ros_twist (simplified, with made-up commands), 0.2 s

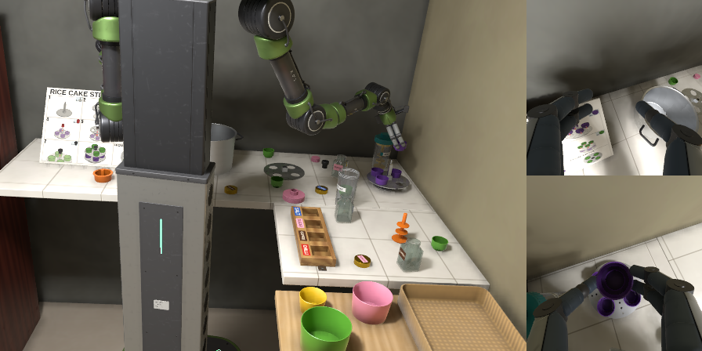R 511 -745 1089, -8 -54 -84, -99 11 2, 41, tips 0 -29 145, 12 29 146, -12 29 146. L 487 217 1247, 73 -21 -65, -27 -96 0, 60, tips 0 39 145, 12 -38 147, -12 -38 146. Base. Camera -1321 -345 1708, 91 6 -41, 10 -99 8

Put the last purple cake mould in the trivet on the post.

right_twist: {linear: {x: 0.000, y: 0.000, z: 0.000}, angular: {x: 0.00, y: 0.00, z: 0.00}}
right_gripper: {position: 0.027}
right_thumb: {thumb_x: 0.000, thumb_y: 0.000, thumb_z: 0.000}
right_index: {index_x: 0.000, index_y: 0.000, index_z: 0.000}
right_middle: {middle_x: 0.000, middle_y: 0.000, middle_z: 0.000}
left_twist: {linear: {x: 0.001, y: 0.002, z: -0.001}, angular: {x: 0.00, y: 0.00, z: 0.00}}
left_gripper: {position: 0.060}
left_thumb: {thumb_x: 0.000, thumb_y: 0.000, thumb_z: 0.000}
left_index: {index_x: 0.000, index_y: 0.000, index_z: 0.000}
left_middle: {middle_x: 0.000, middle_y: 0.000, middle_z: 0.000}
cmd_vel: {linear: {x: 0.040, y: -0.020}, angular: {z: -0.15}}
